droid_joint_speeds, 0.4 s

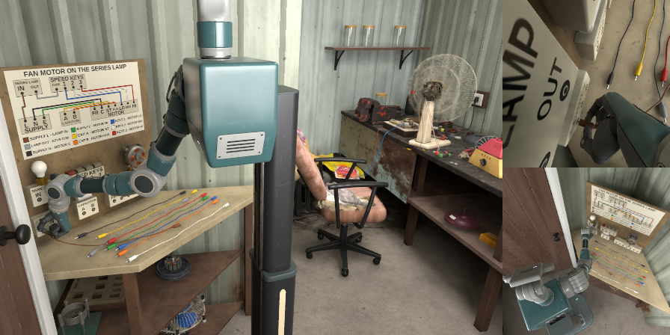R joints 22 17 23 56 -1 -62 139, 568 -488 857, 78 -5 -62, -59 -37 -71, 0, tips 14 37 105, 18 57 108, 6 45 63, -10 43 56, -22 41 51. Torso joints 898. Base. Camera 249 788 1520, -32 -88 -35, -94 34 0

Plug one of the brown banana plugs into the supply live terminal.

[0.00, 0.00, 0.00, 0.00, 0.00, 0.00, 0.00, 1.00, 0.000, 0.000, 0.000, 0.000, 0.000, 0.000, 0.000, 0.000, 0.000, 0.000, 0.000, 0.000, 0.000, 0.000, 0.000, 0.000, 0.000, 0.000, 0.000]
